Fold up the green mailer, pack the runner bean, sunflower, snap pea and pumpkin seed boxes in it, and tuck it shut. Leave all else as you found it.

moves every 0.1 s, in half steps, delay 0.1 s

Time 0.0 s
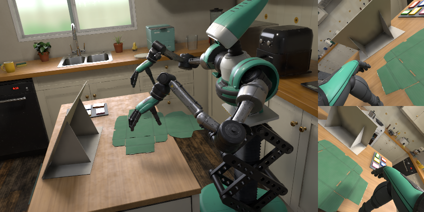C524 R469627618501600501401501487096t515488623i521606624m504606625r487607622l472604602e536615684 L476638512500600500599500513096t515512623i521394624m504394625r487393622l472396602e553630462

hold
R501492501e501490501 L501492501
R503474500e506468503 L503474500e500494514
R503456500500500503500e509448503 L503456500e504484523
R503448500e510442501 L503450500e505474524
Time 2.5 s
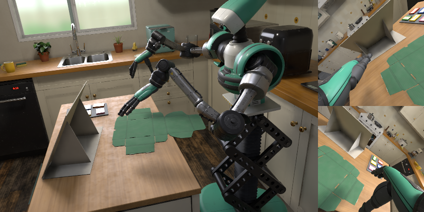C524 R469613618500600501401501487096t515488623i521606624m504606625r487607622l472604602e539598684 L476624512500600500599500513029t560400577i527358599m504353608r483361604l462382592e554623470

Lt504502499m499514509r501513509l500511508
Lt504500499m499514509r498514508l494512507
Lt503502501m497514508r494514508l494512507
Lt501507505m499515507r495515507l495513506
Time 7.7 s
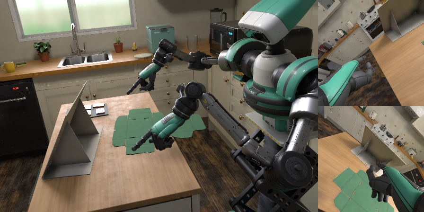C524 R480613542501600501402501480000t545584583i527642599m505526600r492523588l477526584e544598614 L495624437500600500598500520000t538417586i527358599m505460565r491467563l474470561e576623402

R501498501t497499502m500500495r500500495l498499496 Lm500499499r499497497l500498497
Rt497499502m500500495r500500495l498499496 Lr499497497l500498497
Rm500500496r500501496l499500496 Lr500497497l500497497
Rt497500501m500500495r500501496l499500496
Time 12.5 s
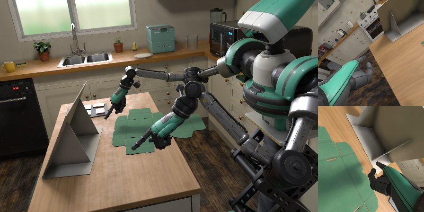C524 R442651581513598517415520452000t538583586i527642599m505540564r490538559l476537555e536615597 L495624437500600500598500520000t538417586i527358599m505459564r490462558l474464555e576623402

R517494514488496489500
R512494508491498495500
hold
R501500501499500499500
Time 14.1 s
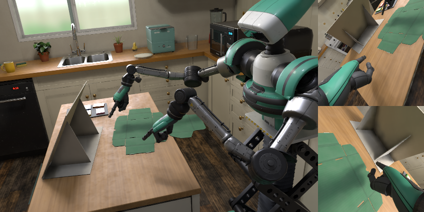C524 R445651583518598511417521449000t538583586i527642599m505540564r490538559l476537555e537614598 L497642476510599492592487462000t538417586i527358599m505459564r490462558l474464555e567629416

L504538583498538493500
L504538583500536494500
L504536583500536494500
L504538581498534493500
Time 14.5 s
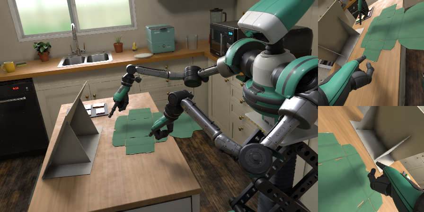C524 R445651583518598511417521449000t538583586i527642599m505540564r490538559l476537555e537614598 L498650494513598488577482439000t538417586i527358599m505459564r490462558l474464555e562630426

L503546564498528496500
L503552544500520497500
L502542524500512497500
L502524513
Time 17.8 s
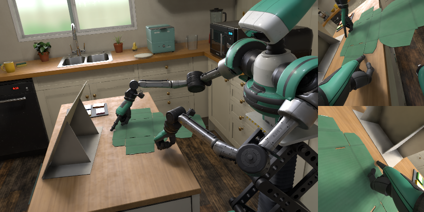C524 R446671583515598509417518448000t538583586i526645595m505540564r490538559l476537555e540622597 L500670504512598487565482426000t538417586i526356596m505459564r490462558l474464555e564635432

R520496502 L493494496496498496500
R518498501503498494500 L494498478494498497500
R524500498503496497500e513498518 L489500456496496499500
R532500498e523502528 L483500443499492499500
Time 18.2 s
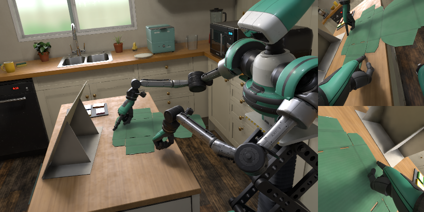C524 R450670583516598511417519447000t538583586i526644596m505540564r490538559l476537555e543622601 L498670500513598485566480428000t538417586i528357597m505459564r490462558l474464555e563634431

R542502499501496496500e531504532 L477500434499490499500
R550502500500496497500 L474502431499490499500
R558502502500492497500 L465500432499490499500
R567502502501486496500i501498502 L460500438499488499500
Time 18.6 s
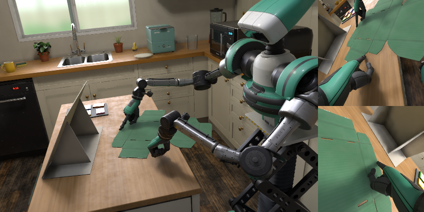C524 R460670582516598511419519444000t538583586i526644597m505540564r490538559l476537555e552623608 L492669486515598486571480432000t538417586i528357598m505459564r490462558l474464555e565633425

R569502502503480497500 L456502448499488499500
R571504501501478499500 L455502455499488499500
R571504495500476497500 L456502465499488499500
R570504489501474496500 L460502473499490499500
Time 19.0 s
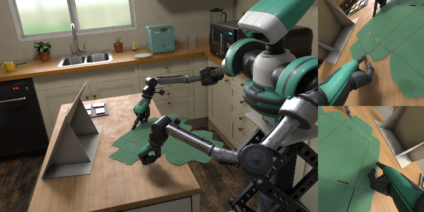C524 R474670582513598513428519433000t538583586i525642599m505540564r490538559l476537555e563620618 L482670476516598488576479439000t538417586i528357598m505459564r490462558l474464555e563630424

R567504484503472494500 L464500480497492500500
R563504480503472497500 L467502485499494501500
R560506474503472497500 L467502488
R558506467501472496500 L471500490
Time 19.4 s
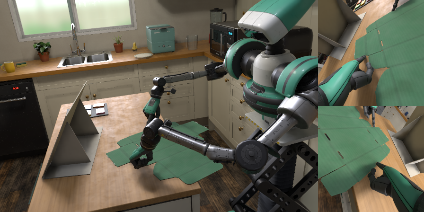C524 R487670578510598516442519420000t538583586i524642599m505540564r490538559l476537555e570615623 L475670472516598488579480442000t538417586i527357598m505459564r490462558l474464555e559627427

R557506463503472494500 L476500494499500499500
R554504460504470496500 L480502498
R551504455503470497500 L484502499
R548506452503470497500 L487502502
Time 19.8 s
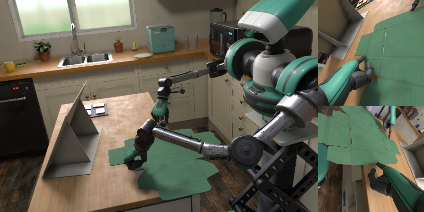C524 R497670569507598517460519410000t538583586i524642599m505540564r490538559l476537555e573613625 L470670471516598488579480442000t538417586i526357598m505459564r490462558l474464555e556625429

R545506449504470496500 L492502503
R544506445506472497500 L495502506
R543508442504472498500 L499502507
R543510439504474498500 L502502510
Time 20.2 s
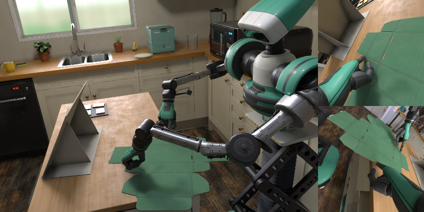C524 R505670558503598518478518404000t538583586i524642599m505540564r490538559l476537555e572616624 L469669472516598488580480443000t538417586i524357598m505459564r490462558l474464555e556624431

R548510438506482497500 L506502514
R550508435506488497500 L510502515
R552508433507490498500 L515502517
R550506432507492498500 L518502519
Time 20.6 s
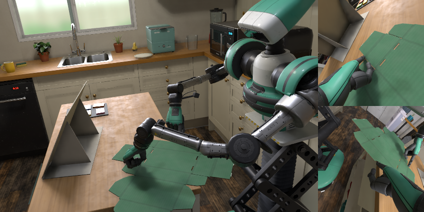C524 R515671544502598518488518402000t538583586i525643598m505540564r490538559l476537555e570621620 L471670475516598488580480443000t538417586i524356597m505459564r490462558l474464555e556625431

R550504432507492498500 L523500525
R549504431506492500500 L526500527e507506496
R547504429506494500500 L532502533499504499500
R546504431506494500500 L537502537499508499500
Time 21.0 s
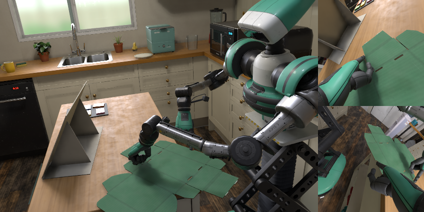C524 R525671529501598519493519402000t538583586i526643598m505540564r490538559l476537555e567629613 L476669481516598488579480442000t538417586i525356597m505459564r490462558l474464555e558627430

R542504438504494498500 L542502545500512497500
R535502445504496498500 L544502552500514497500
R528502458504496498500 L544502558499514499500
R522502471503496500500 L543502560499512499500
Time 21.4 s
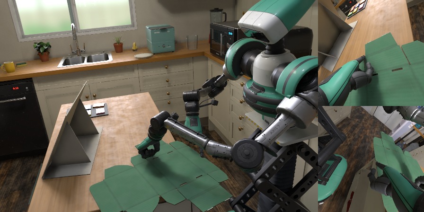C524 R532671517501598520497520402000t538583586i527641600m505540564r490538559l476537555e564636605 L486670492515598486574480436000t538417586i525356597m505459564r490462558l474464555e560631431

R514500485 L536502553499510499500
R508500494 L525500543499510499500
R504500498 L515500528
R503500500 L510502515
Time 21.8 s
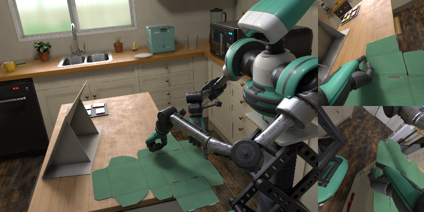C524 R535671515501598520498520402000t538583586i528640601m505540564r490538559l476537555e564638603 L492669501514598485570479431000t538417586i525356597m505459564r490462558l474464555e560632435

L506502508501502499500
hold
L501502501499502499500
hold
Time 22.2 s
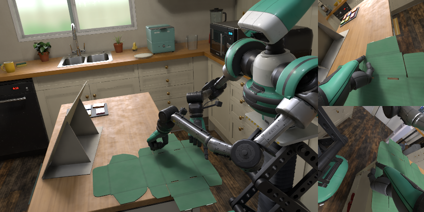C524 R535671515501598520498520402000t538583586i528640601m505540564r490538559l476537555e564638603 L492670502514598486569480431000t538417586i525356597m505459564r490462558l474464555e560632435

hold
R500504497 L496500493499500499500
R501506496 L491500486499498499500
L494500489
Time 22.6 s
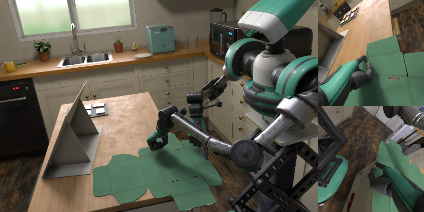C524 R535672515501598520498520402000t538583586i527641601m505540564r490538559l476537555e564638603 L492669501515598486570479431000t538417586i527356597m505459564r490462558l474464555e560632435

R500502503 L499500499
R499502507 L500500508
R499502510 L502500513500502500500
R499500513 L503500517
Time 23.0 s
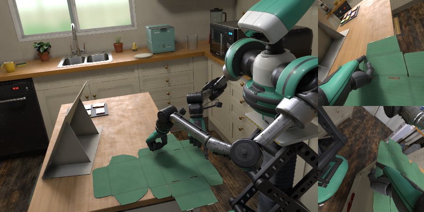C524 R535672515501598520498520402000t538583586i527641600m505540564r490538559l476537555e564637604 L492669502515598486570480431000t538417586i526357598m505459564r490462558l474464555e560632435

R499500513 L503502520499502499500
R500502511501498501500 L502502516
R500502508 L503500511
R499500507 L502500507
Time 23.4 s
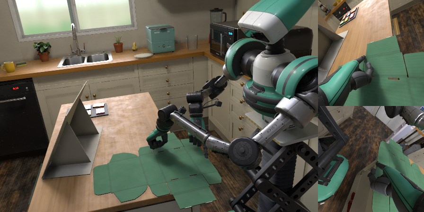C524 R535672518500598520499520402000t538583586i527641600m505540564r490538559l476537555e565636606 L492669505515598485569479431000t538417586i526357598m505459564r490462558l474464555e559632437

L500502506
hold
hold
hold
R506504508490506490500 L503480494499506499500
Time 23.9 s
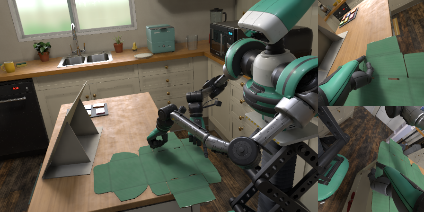C524 R535672518500598520499520402000t538583586i527641600m505540564r490538559l476537555e565636607 L492669506515598486569480431000t538417586i526357598m505459564r490462558l474464555e559632438

R513508515477510484500 L504462487499514499500
R518508519471510481500 L505468472497524500500
R519508518471510481500 L510486457496532499500
R519510518473512482500 L513496449497536497500
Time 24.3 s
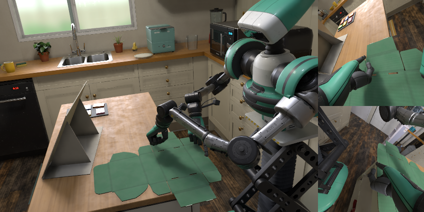C524 R538673521512599504494504400000t538583586i527640601m505540564r490538559l476537555e574630616 L493664502513598482559478423000t538417586i527358599m505459564r490462558l474464555e559630433

R519512521471512484500e552466538 L513498449497538497500
R521516525470512488500e555462538 L513498449499538499500
R525520529470514491500 L513498449499538499500
R526524530469516492500 L514500450496538499500
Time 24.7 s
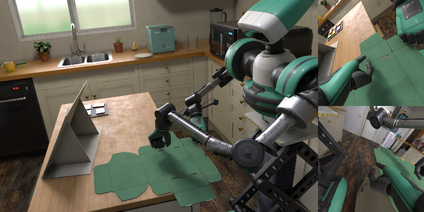C524 R543676524521596480484483403000t538583586i527640601m505540564r490538559l476537555e586621624 L495664490508597478535476410000t538417586i527358599m505459564r490462558l474464555e560629426

R525526529469516492500 L514498450496538499500
R522536526470516494500 L513500449497536497500
R516546521470514497500 L511502450497534497500
R506562505473510502500 L509512459497528497500
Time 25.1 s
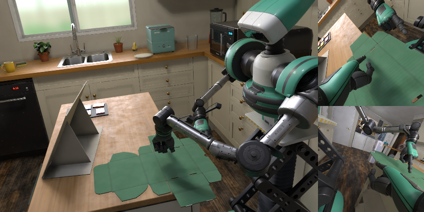C524 R548682529521587456472462412000t538583586i527640601m505540564r490538559l476537555e602623622 L498664479502596474509474404000t538417586i527358599m505459564r490462558l474464555e562627421

R496570493478508506500 L508524469499520499500
R495548490487504505500 L504530479499512499500
L500528486
R500502500 L500524492
